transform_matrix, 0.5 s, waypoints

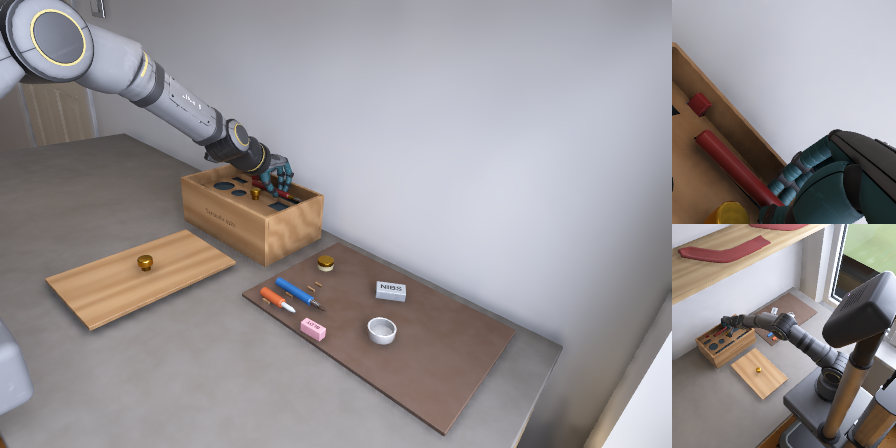R 718 123 99, 31 5 -95, 95 9 31, 9, tips 12 28 104, 17 49 106, 4 49 105. Base. Camera 126 -512 472, 70 55 -46, 65 -76 9
matrix: -0.097 0.947 0.305 0.718 0.995 0.087 0.046 0.123 0.017 0.308 -0.951 0.099; gripper: 0.009; thumb: 0.012 0.028 0.104; index: 0.017 0.049 0.106; middle: 0.004 0.049 0.105
base: 0.000 0.000 0.000

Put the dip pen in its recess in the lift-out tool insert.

matrix: -0.097 0.948 0.305 0.718 0.995 0.087 0.046 0.123 0.018 0.308 -0.951 0.099; gripper: 0.013; thumb: 0.012 0.025 0.105; index: 0.017 0.052 0.106; middle: 0.004 0.052 0.105
